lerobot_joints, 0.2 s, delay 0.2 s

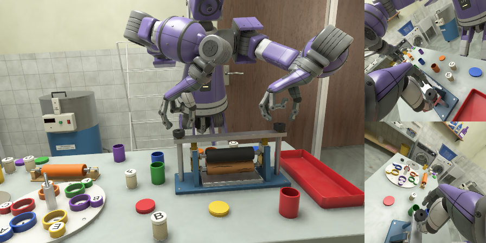R joints 124 15 -115 72 96 -108 161, 534 -149 995, 0 0 -100, -33 -95 0, 44, tips 15 17 124, 24 76 125, 6 77 125, -10 40 66. L joints 88 30 -45 68 94 -102 -76, 534 143 999, 0 -1 -100, 35 94 0, 45, tips 15 -17 124, 24 -77 125, 7 -77 125, -10 -41 66. Torso joints 455. Base. Camera 1190 -167 1190, -96 4 -28, 6 100 -5
{"right_j1.pos": 124.2, "right_j2.pos": 15.1, "right_j3.pos": -115.1, "right_j4.pos": 72.4, "right_j5.pos": 95.9, "right_j6.pos": -107.8, "right_j7.pos": 161.2, "right_grip.pos": 46, "right_thumb_x.pos": 15.0, "right_thumb_y.pos": 17.1, "right_thumb_z.pos": 123.9, "right_index_x.pos": 23.8, "right_index_y.pos": 76.4, "right_index_z.pos": 125.5, "right_middle_x.pos": 6.3, "right_middle_y.pos": 76.5, "right_middle_z.pos": 124.9, "right_ring_x.pos": -10.0, "right_ring_y.pos": 39.9, "right_ring_z.pos": 66.4, "left_j1.pos": 87.6, "left_j2.pos": 29.5, "left_j3.pos": -44.8, "left_j4.pos": 68.4, "left_j5.pos": 94.1, "left_j6.pos": -102.1, "left_j7.pos": -75.9, "left_grip.pos": 46, "left_thumb_x.pos": 15.0, "left_thumb_y.pos": -17.0, "left_thumb_z.pos": 124.2, "left_index_x.pos": 23.7, "left_index_y.pos": -76.5, "left_index_z.pos": 125.1, "left_middle_x.pos": 6.8, "left_middle_y.pos": -76.6, "left_middle_z.pos": 125.3, "left_ring_x.pos": -9.7, "left_ring_y.pos": -40.6, "left_ring_z.pos": 65.7, "t1.pos": 455.0, "forward.pos": 0.0, "left.pos": 0.0, "turn_left.pos": 0.0}

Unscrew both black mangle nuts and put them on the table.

{"right_j1.pos": 125.4, "right_j2.pos": 14.0, "right_j3.pos": -119.4, "right_j4.pos": 72.3, "right_j5.pos": 98.6, "right_j6.pos": -104.3, "right_j7.pos": 161.1, "right_grip.pos": 46, "right_thumb_x.pos": 14.3, "right_thumb_y.pos": 16.5, "right_thumb_z.pos": 124.3, "right_index_x.pos": 23.7, "right_index_y.pos": 75.8, "right_index_z.pos": 125.6, "right_middle_x.pos": 6.3, "right_middle_y.pos": 76.6, "right_middle_z.pos": 124.8, "right_ring_x.pos": -10.0, "right_ring_y.pos": 39.9, "right_ring_z.pos": 66.5, "left_j1.pos": 93.3, "left_j2.pos": 25.1, "left_j3.pos": -51.8, "left_j4.pos": 58.0, "left_j5.pos": 96.5, "left_j6.pos": -109.3, "left_j7.pos": -93.3, "left_grip.pos": 47, "left_thumb_x.pos": 15.1, "left_thumb_y.pos": -16.8, "left_thumb_z.pos": 124.2, "left_index_x.pos": 23.7, "left_index_y.pos": -75.8, "left_index_z.pos": 125.6, "left_middle_x.pos": 6.8, "left_middle_y.pos": -76.8, "left_middle_z.pos": 125.3, "left_ring_x.pos": -9.7, "left_ring_y.pos": -40.6, "left_ring_z.pos": 65.6, "t1.pos": 454.7, "forward.pos": -0.1, "left.pos": -0.1, "turn_left.pos": 0.0}
